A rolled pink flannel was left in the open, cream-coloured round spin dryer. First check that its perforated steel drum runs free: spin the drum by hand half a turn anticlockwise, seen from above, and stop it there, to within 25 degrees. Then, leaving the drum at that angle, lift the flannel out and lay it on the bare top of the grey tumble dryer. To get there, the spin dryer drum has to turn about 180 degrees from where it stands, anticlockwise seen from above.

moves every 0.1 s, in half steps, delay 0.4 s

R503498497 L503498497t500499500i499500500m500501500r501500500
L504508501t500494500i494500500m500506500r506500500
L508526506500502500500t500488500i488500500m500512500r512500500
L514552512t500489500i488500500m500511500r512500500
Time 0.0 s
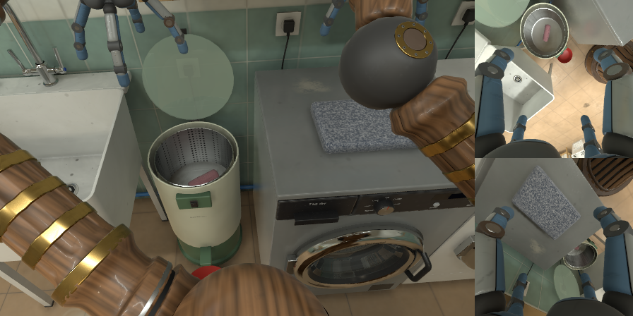C550 R575589429500600500400500493195t500390679i609500679m500609679r391500679e545556336 L439589409500600500600500507195t500610679i610500679m500390679r390500679e417551313

L521576519500504500500t500491500i489500500m500511500r511500500
L525594526500506500500t500494500i489500500m500511500r511500500
L525604528502506499500t500495500i489500500m500511500r511500500
L526606530503506501500t500495500i489500500m500511500r511500500
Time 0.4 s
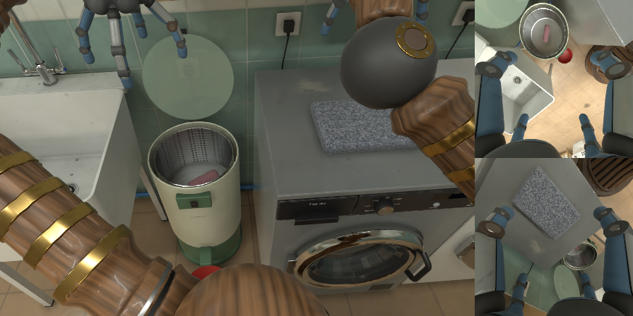C550 R575588428500600500400500493195t500390679i609500679m500609679r391500679e545556336 L441595411500600500600500506178t500599679i598500679m500401679r402500679e416554314

L524606530501506502500t500493500i489500500m500511500r511500500
L522606531500506500500t500492500i489500500m500511500r511500500
L523606533502506499500t500491500i488500500m500511500r511500500
L520606536502506499500t500491500i488500500m500512500r512500500
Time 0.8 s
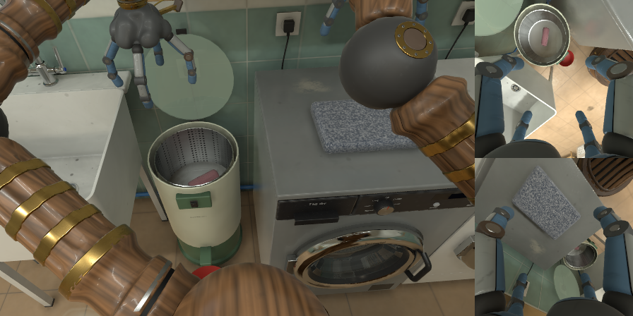C550 R575589429500600500400500493195t500390679i609500679m500609679r391500679e545556336 L446618418500600500600500501157t500591679i585500679m500414679r415500679e413566320

L518606538502506499500t500491500i495500500m500510500r505500500
L515604541502506499500t500491500i495500500m500505500r505500500
L514602544503506501500t500491500i497500500m500503500r504500500
L510602547503506501500t500501500i499500500r501500500
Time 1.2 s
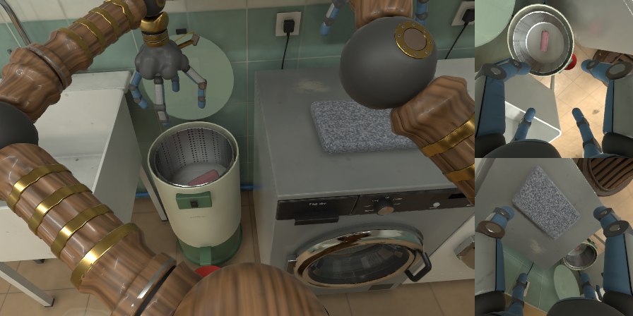C550 R575588428500600500400500493195t500390679i609500679m500609679r391500679e544556336 L450643426500600499600500497133t500580679i571500679m500428679r428500679e414578328

L507600550503506501500t500493499i487500498m500514498r513500498
L503600551503506501500t500497500i499500500m500501500r501500500
L503602549503506501500t500495500
L503604543503506501500t500498500
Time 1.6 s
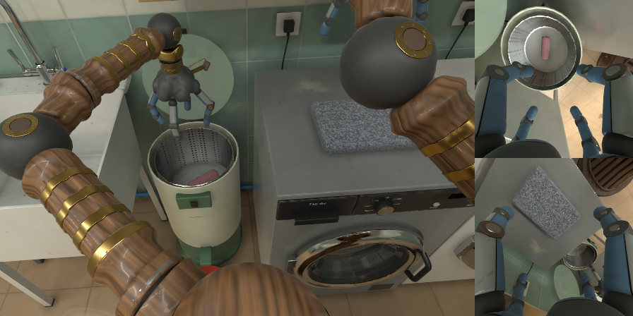C550 R575588428500600500400500493195t500390679i609500679m500609679r391500679e544556336 L453667436500600499600500492118t500571679i567500679m500434679r433500679e418592338

L502606535503506501500i502500500m500497500
L501608525504506501500
L502612512504506501500
L499612504503506501500
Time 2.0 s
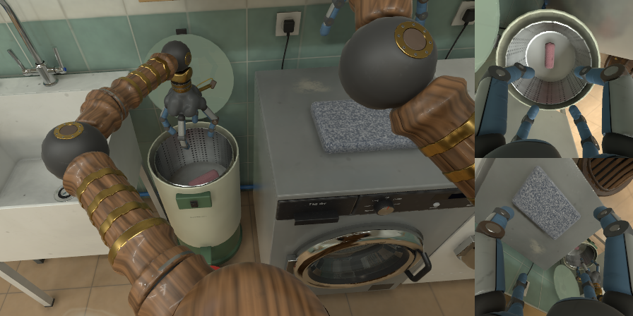C550 R575589429500600500400500493195t500390679i609500679m500609679r391500679e544556336 L454691447500600499599500487111t500567679i565500679m500436679r435500679e427606348

L500608500
L499596498502502499500
L499580498502504499500
L499558498503502501500
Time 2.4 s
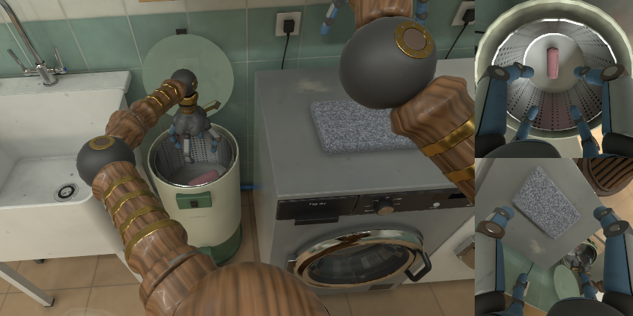C550 R575588428500600500400500493195t500390679i609500679m500609679r391500679e544556336 L454717451500600499598500482112t500566679i566500679m500434679r434500679e433621352

L499538498
L501520497
L502506499
hold
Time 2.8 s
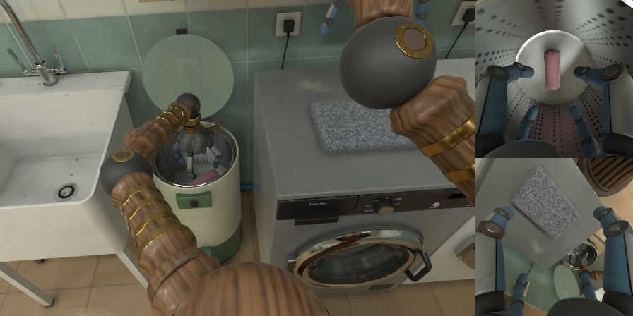C550 R575588429500600500400500493195t500390679i609500679m500609679r391500679e544556336 L454736451500600499598500480112t500566679i566500679m500434679r434500679e438631353

hold
hold
hold
L501496497
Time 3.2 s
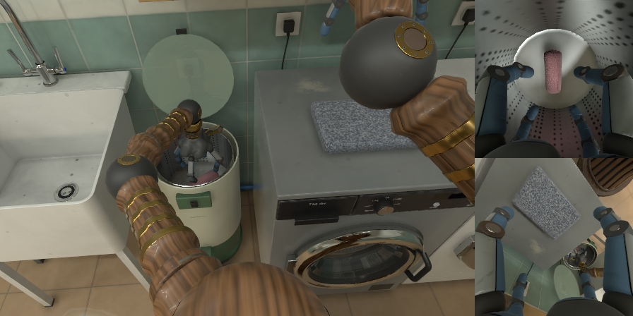C550 R575588428500600500400500493195t500390679i609500679m500609679r391500679e544556336 L454739451500600500598500481112t500566679i566500679m500434679r434500679e439633353

L503494495
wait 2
L502500499
L499516498
L499536498500498500500
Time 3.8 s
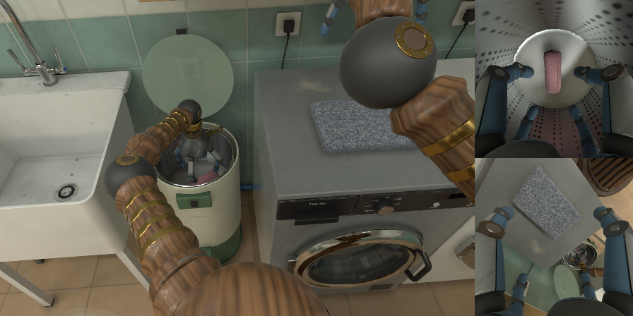C550 R575588428500600500400500493195t500390679i609500679m500609679r391500679e544556336 L454739451500600500598500481112t500566679i566500679m500434679r434500679e439633353

L497558499
L496574499500496500500
L499578496
L501570496
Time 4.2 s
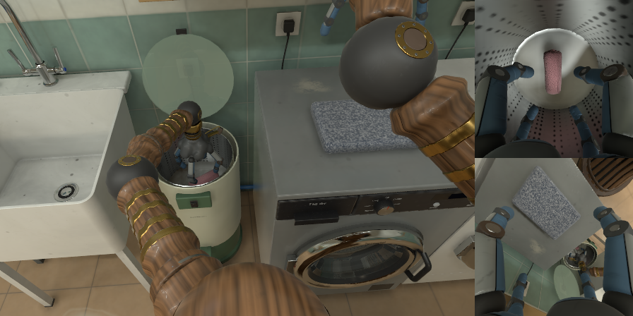C550 R575588428500600500400500493195t500390679i609500679m500609679r391500679e544556336 L454742451500600500598500481112t500566679i566500679m500434679r434500679e439634353

L501554497
L501538497
L502526499
L501518497
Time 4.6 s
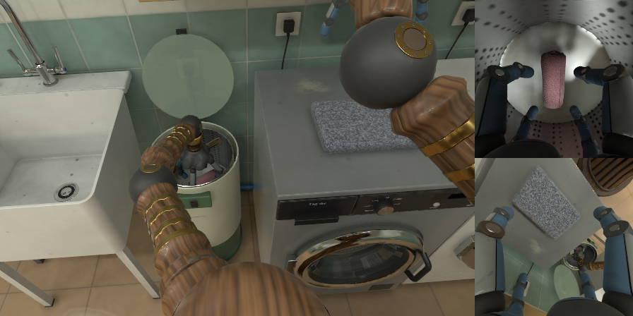C550 R575589429500600500400500493195t500390679i609500679m500609679r391500679e544556336 L453760451501600499599499483112t500566679i566500679m500434679r434500679e451646356

L503512495501492502500
L501512496500480500500
R501502502 L499512496500468500500
L499512496502456499500i502498501
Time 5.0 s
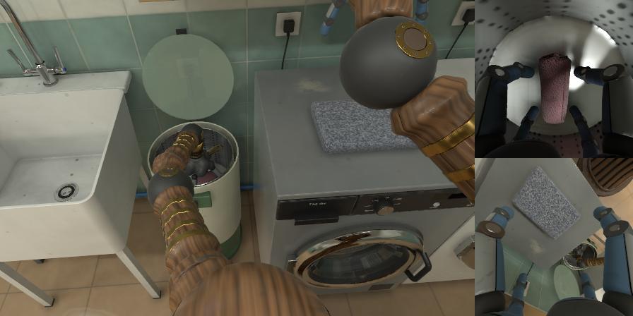C550 R575588428500600500400500493195t500390679i609500679m500609679r391500679e544556336 L453766451500600500599500483111t500566679i565501678m499435678r434500679e457650357

L496512495502444499500m501499500
L496512495500436500500r501501501
L496512495502434499500i503497502m502498501r502501501
L496512493502432499500i504498502
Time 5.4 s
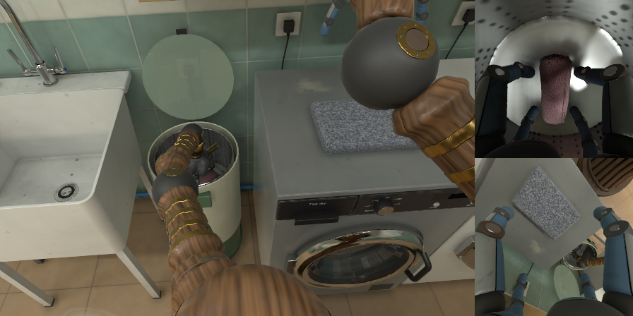C550 R575589428500600500400500493195t500390679i609500679m500609679r391500679e544556336 L452766452500600500600500506111t500566679i564501678m499435678r433500678e459650358

L496512493500432500500
L496512493500432500500i505499501
L497512490502432499500
L496512489502432499500i506500501r503503500
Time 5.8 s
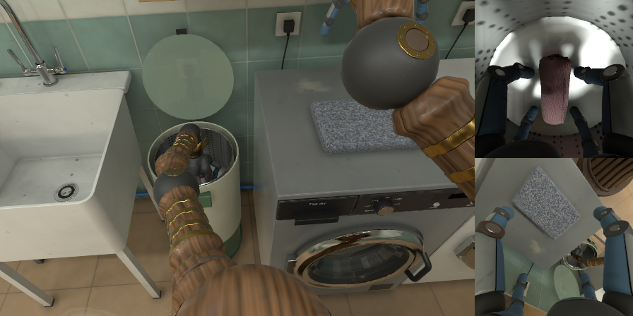C550 R575589428500600500400500493195t500390679i609500679m500609679r391500679e544556336 L451766452500600500588500548112t500565679i564500678m500434679r433499678e459650358

L496512489502432499500i506500501m501501500r503503501
L496512489502432499500i506500501m500501500
L498512488502432499500i506501501
L499512490502432499500i507501502
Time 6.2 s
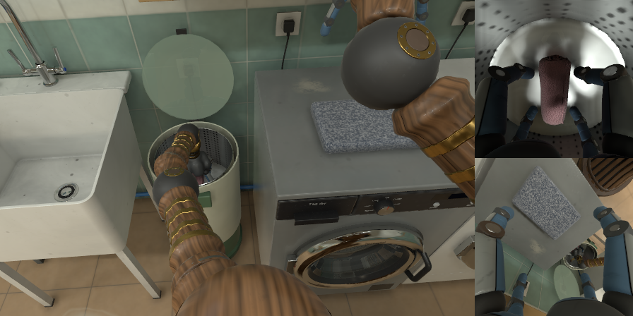C550 R575589428500600500400500493195t500390679i609500679m500609679r391500679e544556336 L449766451500600499546501589113t500566679i564499679m501433679r434499679e459650357

L499512490503432501500m499502500r502503501
L500512487501430502500i506502502
L500514487500430500500i506503501
L502514487500432500500r500504501
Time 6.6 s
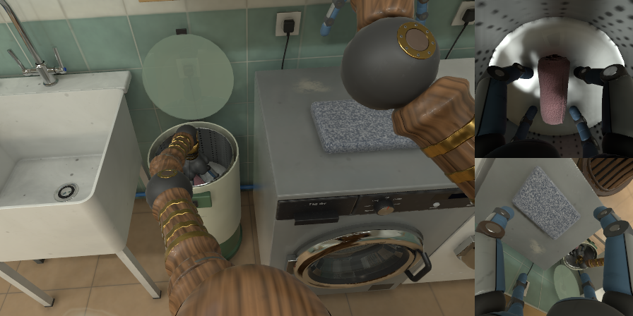C550 R575589428500600500400500493195t500390679i609500679m500609679r391500679e545556336 L448766450500600499503501600113t500566679i565498678m501433679r435499679e456650356

L502514487500432500500i504503501
L502514487500432500500i503503501m499500500r498504501
L504514486500432500500i502502501
L504514486500434500500r497504501
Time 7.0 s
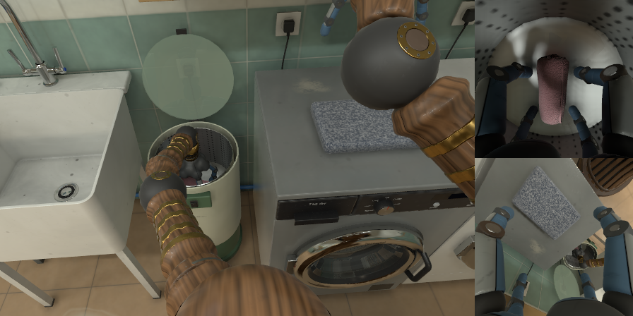C550 R575588428500600500400500493195t500390679i609500679m500609679r391500679e545556336 L448766448500600500452500588112t500566679i568499679m501434679r436499679e452650355

L505514488500442500500i501501501
L505514490500452500500
L506514492500462500500i500501501r497502501
L504514492500474500500
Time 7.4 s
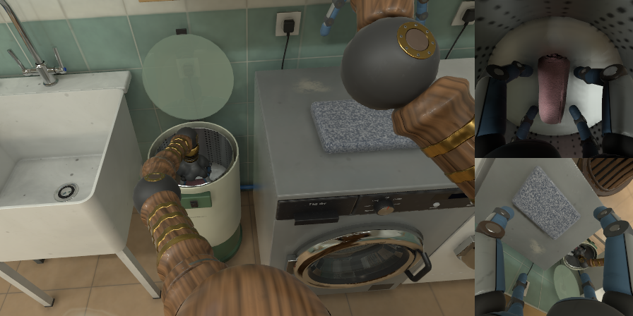C550 R575589428500600500400500493195t500390679i609500679m500609679r391500679e545556336 L449766447500600500412500547111t500566679i568501679m500435679r436501679e448649353

L504514492501486502500i499501501r496501501
Li498501501
L503514495500500500500
Lm501499500r497500501
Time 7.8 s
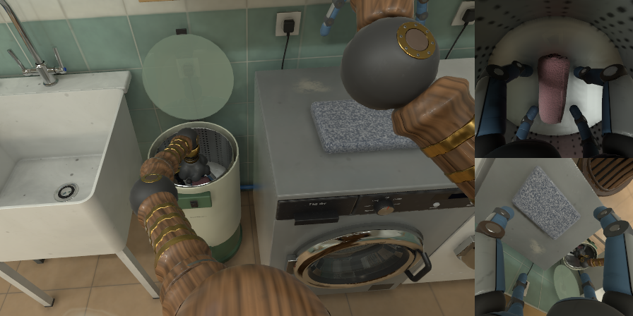C550 R575588428500600500400500493195t500390679i609500679m500609679r391500679e544556336 L449766446500600500402500519111t500566679i568501679m500435679r435502679e447649352

Li497500500r497500501
hold
L503518495r497499501
L503520495500498500500i496500500
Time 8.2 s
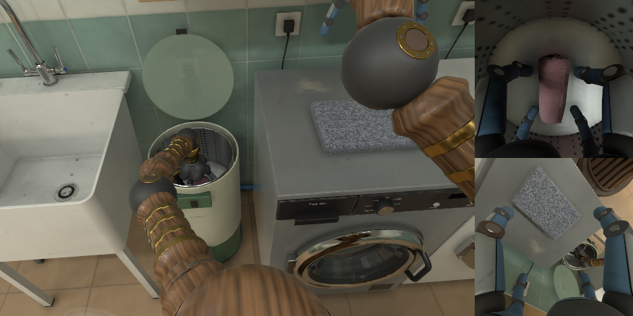C550 R575588428500600500400500493195t500390679i609500679m500609679r391500679e544556336 L449766446500600500402500517112t500566679i568501679m500434679r434501679e447649352

L505520494500490500500
L506520494501482502500i495500501
L506520494501472502500i495499501
L508520493500462500500i494499501m499501501r498500502
L508520493500456500500i494498501
L508520493501458502500i493498501m498501501r498500502
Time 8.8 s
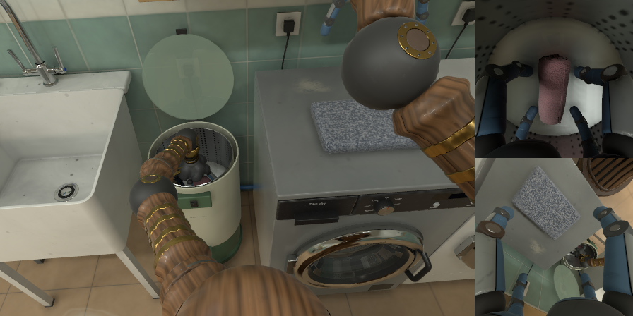C550 R575588428500600500400500493195t500390679i609500679m500609679r391500679e545556336 L449766446500600500401500512112t500566679i568501678m501434678r433500678e447649352

L509520495501466502500
L507522496500476500500i492498501
L505522496500488500500i491498501
Lr497498501
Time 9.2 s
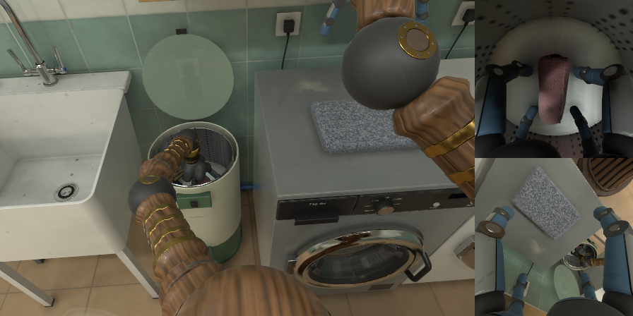C550 R575588428500600500400500493195t500390679i609500679m500609679r391500679e545556336 L450766445501600500401501484112t500566679i569501679m501434679r434501679e446649351

Li490498501
hold
Li489498500r497497501
L503522495501512502500
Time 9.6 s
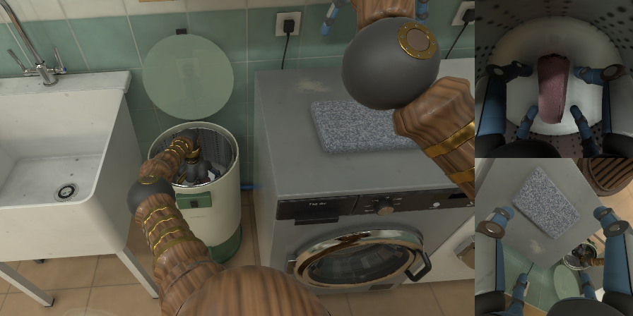C550 R575588428500600500400500493195t500390679i609500679m500609679r391500679e545556336 L451766445501600500405501470111t500566679i569501679m500435679r435501679e446649352

L501522496501526502500i489498500m499500500
L499522498501542502500
L499522498501552502500r497497502
L501520497501546502500m499501500
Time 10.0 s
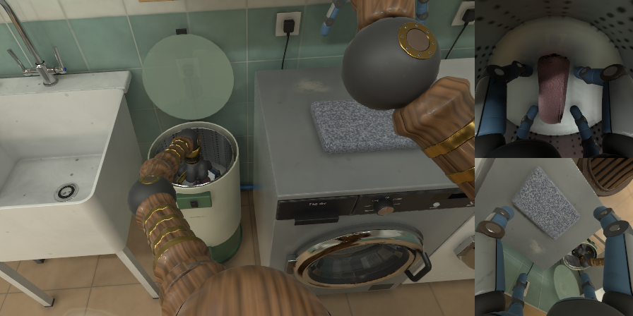C550 R575588428500600500400500493195t500390679i609500679m500609679r391500679e545556336 L451766445501600500404501471112t500566679i567500679m500434679r434501679e447649352

L501520497501534502500i495499501r497497502
L503522495501518502500i496499501
L505522494i497500501
Li498500501r498498501
